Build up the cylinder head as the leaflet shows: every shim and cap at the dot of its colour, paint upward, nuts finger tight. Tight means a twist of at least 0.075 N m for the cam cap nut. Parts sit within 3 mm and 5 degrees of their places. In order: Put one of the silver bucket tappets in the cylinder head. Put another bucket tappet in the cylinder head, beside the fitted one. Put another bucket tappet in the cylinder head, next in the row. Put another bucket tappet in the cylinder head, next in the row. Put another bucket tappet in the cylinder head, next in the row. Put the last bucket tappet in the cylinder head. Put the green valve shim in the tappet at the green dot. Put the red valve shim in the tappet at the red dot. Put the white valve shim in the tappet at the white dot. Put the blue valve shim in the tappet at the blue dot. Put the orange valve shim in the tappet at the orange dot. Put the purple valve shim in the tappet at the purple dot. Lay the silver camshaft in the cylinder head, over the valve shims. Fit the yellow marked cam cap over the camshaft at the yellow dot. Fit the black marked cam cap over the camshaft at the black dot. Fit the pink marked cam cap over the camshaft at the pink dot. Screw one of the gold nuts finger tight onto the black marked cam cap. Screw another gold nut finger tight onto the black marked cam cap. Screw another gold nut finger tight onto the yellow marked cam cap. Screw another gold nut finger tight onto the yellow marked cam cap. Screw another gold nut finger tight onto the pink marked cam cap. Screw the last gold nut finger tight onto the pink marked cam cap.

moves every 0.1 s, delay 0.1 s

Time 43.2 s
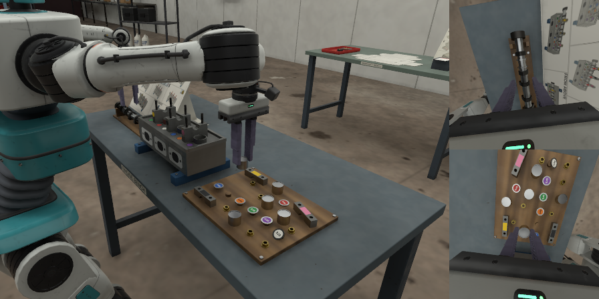C526 R513604450500600500419500441030e503525376 L405609582500600500580500560045e333534562

R477461525
R476462525
R476464527
R474469530
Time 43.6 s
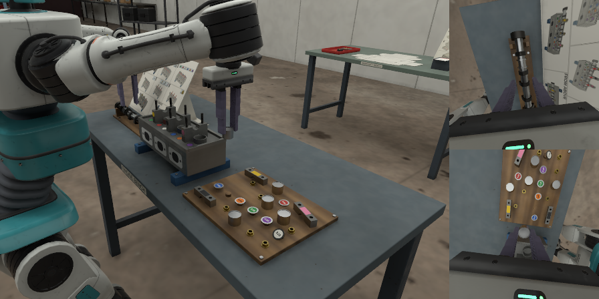C526 R501584463500600500420500441030e503514388 L405609582500600500580500560045e333534562

R471475533e497480533
R468482535e495481537
R467489537e494485539
R467495538e493489541
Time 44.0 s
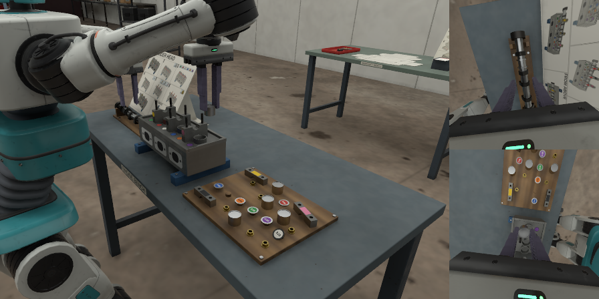C526 R488576478500600499419500441030e501506405 L405609583500600500580500560045e333534562

R466499538e491492542
R466500538e488493542
R465500538
R465500539
